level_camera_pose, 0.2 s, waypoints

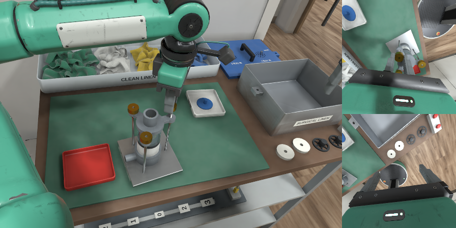R 471 332 437, 0 100 0, 99 0 -13, 110. L 45 389 409, 1 100 0, -26 0 -97, 23. Base. Camera 591, 8 72 69, 99 -12 0
R618583359500600500599500487110 L511597352501600500474500403023 B500500500

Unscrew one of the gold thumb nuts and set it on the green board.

L506594355501600500459501409013
